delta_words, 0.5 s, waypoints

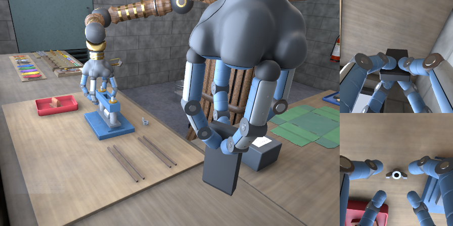R -289 441 1015, 0 100 0, -8 0 -100, 68, tips 0 -44 179, 41 0 179, 0 43 179, -41 0 179. L 92 170 287, 0 100 1, 99 0 15, 17, tips 0 18 178, 17 3 177, -4 -18 178, -19 -4 177. Base. Camera 1362, 3 44 90, 100 -7 0

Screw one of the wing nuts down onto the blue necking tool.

R left 1 down 5 tipaway 0 close 9t500507500i496500500m500495500r503500500 L up 2 close 15t497484491i485486491m515520488r517515489 B500500500
